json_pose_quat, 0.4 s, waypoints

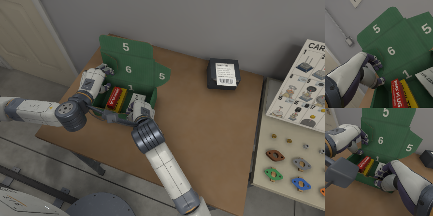R 465 -67 861, 1 49 -87, 99 12 8, 0, tips 17 41 124, 26 53 125, 3 52 124, -10 43 56, -21 42 52. L 563 60 902, 67 3 -74, -74 -11 -67, 29, tips 15 -24 125, 24 -69 125, 6 -69 125, -10 -40 66, -22 -39 60. Camera 189 -283 1513, 47 16 -87, 34 -94 1
{"right": {"position": [0.465, -0.067, 0.861], "rotation": [0.164, -0.634, -0.730, -0.196], "gripper": 0.000, "thumb": [0.017, 0.041, 0.124], "index": [0.026, 0.053, 0.125], "middle": [0.003, 0.052, 0.124], "ring": [-0.010, 0.043, 0.056], "little": [-0.021, 0.042, 0.052]}, "left": {"position": [0.563, 0.060, 0.902], "rotation": [0.249, -0.699, 0.618, -0.258], "gripper": 0.029, "thumb": [0.015, -0.024, 0.125], "index": [0.024, -0.069, 0.125], "middle": [0.006, -0.069, 0.125], "ring": [-0.010, -0.040, 0.066], "little": [-0.022, -0.039, 0.060]}}

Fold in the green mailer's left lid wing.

{"right": {"position": [0.463, -0.066, 0.851], "rotation": [0.174, -0.631, -0.731, -0.193], "gripper": 0.001, "thumb": [0.019, 0.073, 0.108], "index": [0.020, 0.039, 0.119], "middle": [0.005, 0.039, 0.116], "ring": [-0.011, 0.043, 0.056], "little": [-0.021, 0.041, 0.051]}, "left": {"position": [0.549, 0.066, 0.903], "rotation": [0.149, -0.697, 0.640, -0.288], "gripper": 0.031, "index": [0.024, -0.072, 0.125], "middle": [0.006, -0.069, 0.126], "ring": [-0.010, -0.041, 0.066], "little": [-0.021, -0.039, 0.059]}}
